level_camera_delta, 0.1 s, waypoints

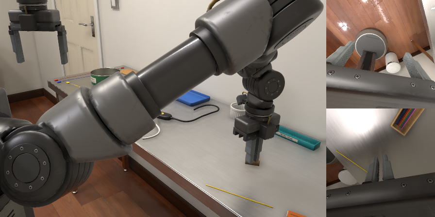R 235 417 642, 0 100 0, 89 0 46, 9. L -317 176 740, 0 100 0, 99 0 -11, 110. Camera 484, 0 40 92, 100 0 0

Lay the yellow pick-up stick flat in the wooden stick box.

R476505433499449501501 L500500499500500500500
